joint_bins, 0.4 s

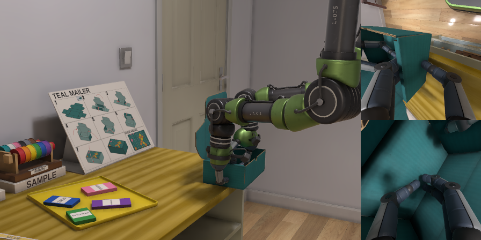R joints -16 5 76 0 -90 -42, 483 -41 22, 23 51 -83, 49 67 55, 3, tips 0 -10 144, 12 10 146, -12 9 146. L joints -12 -7 91 -4 -82 -67, 427 74 34, 16 -59 -79, -10 79 -61, 8, tips 0 8 143, 12 -17 145, -12 -17 145. Torso joints 802. Base. Camera -248 1217 478, 59 -78 -20, -80 -60 1

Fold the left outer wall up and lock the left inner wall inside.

128 128 128 128 128 128 71 128 128 128 128 128 128 128 128 128 127 130 119 128 135 129 0 128 128 128 128 128 128 128 128 128 128 128 128 128
